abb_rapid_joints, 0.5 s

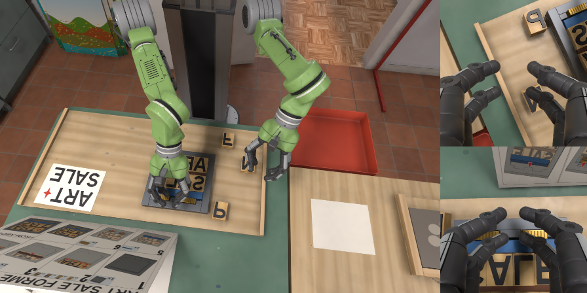R joints -28 8 58 27 8 -80 143, 648 41 74, 50 0 -87, 1 -100 0, 14, tips 18 -15 147, 18 15 147, -18 15 147, -18 -15 147. L joints 20 -29 83 53 52 -102 79, 551 274 123, 45 -21 -87, -42 -91 0, 31, tips 18 23 146, 18 -24 146, -18 -23 146, -18 24 147. Torso joints 781. Base. Camera 834 180 751, -47 -3 -88, -12 99 3
T_ROB_R: MoveAbsJ [-28.2,8.5,58.4,27.0,8.2,-79.8,143.0], vmax, fine, tool0;
T_ROB_R: g_MoveTo 13.9;
T_ROB_R: Set_thumb [18.4,-15.1,146.9];
T_ROB_R: Set_index [18.4,14.8,147.1];
T_ROB_R: Set_middle [-18.4,14.7,147.0];
T_ROB_R: Set_ring [-18.4,-14.6,147.0];
T_ROB_L: MoveAbsJ [19.6,-29.0,82.7,52.8,52.0,-101.9,79.3], vmax, fine, tool0;
T_ROB_L: g_MoveTo 31.1;
T_ROB_L: Set_thumb [18.4,23.2,146.2];
T_ROB_L: Set_index [18.4,-23.9,146.4];
T_ROB_L: Set_middle [-18.4,-23.5,146.3];
T_ROB_L: Set_ring [-18.4,24.3,146.8];
Set_torso [781.4];
Set_base [0.0,0.0,0.0];

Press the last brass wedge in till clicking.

T_ROB_R: MoveAbsJ [-25.1,5.1,58.9,28.6,8.6,-77.6,139.4], vmax, fine, tool0;
T_ROB_R: g_MoveTo 13.6;
T_ROB_R: Set_thumb [18.4,-15.3,147.0];
T_ROB_R: Set_index [18.4,14.1,146.5];
T_ROB_R: Set_middle [-18.4,15.3,147.0];
T_ROB_R: Set_ring [-18.4,-14.6,146.8];
T_ROB_L: MoveAbsJ [19.5,-28.8,82.5,52.7,51.9,-101.8,79.3], vmax, fine, tool0;
T_ROB_L: Set_thumb [18.4,23.6,146.2];
T_ROB_L: Set_index [18.4,-23.8,146.4];
T_ROB_L: Set_middle [-18.4,-23.2,146.2];
T_ROB_L: Set_ring [-18.4,24.9,146.7];
Set_base [-0.1,0.0,0.0];
